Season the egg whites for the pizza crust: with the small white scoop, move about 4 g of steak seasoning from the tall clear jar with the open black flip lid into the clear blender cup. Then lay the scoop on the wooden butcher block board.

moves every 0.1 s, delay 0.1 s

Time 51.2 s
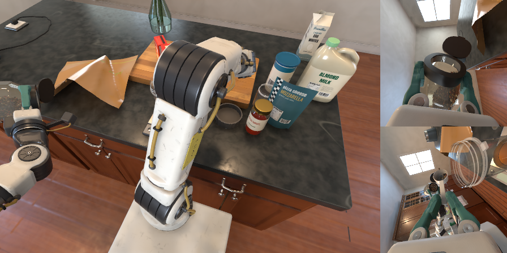C555 R487599368404524510524597496008e500547304 L392595339454499589470594485070e400577218

R499497499462518522500 L500502498508500486500
R500497500465517523500 L501501499508500484500
R501497501466516524500 L501501499508500485500
R502497501467515524500 L501500499507500487500
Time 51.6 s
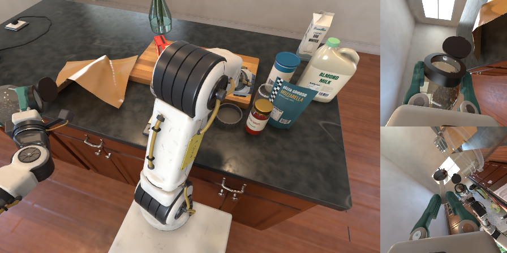C555 R486598368404504528487582444008e500547303 L392596339454500589489599494070e398582218

R502498501467515524500 L500500498505500493500
R502498501468515522500
R502498501474512518500
R502499501481509514500
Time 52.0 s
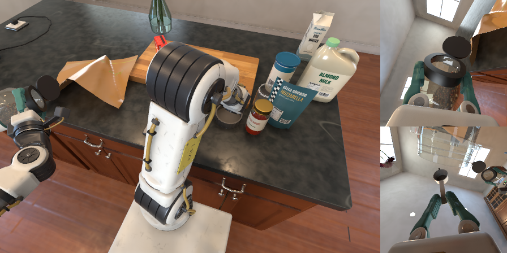C555 R487598369413491549452540422008e498545300 L392597339453500589502600502070e396586218

R501499500490505508500
R501499499
hold
R501499498500500500500
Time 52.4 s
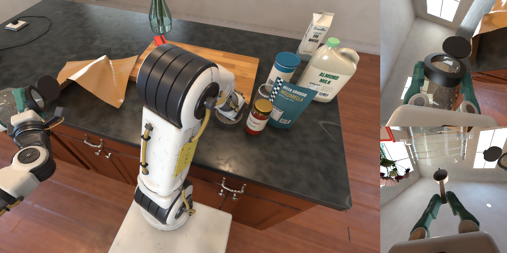C555 R487597370419490558441519421008e496544297 L392597340453500589502600502070e396586218

hold
hold
R501498498506497497500
R501496498513492493500e510504508
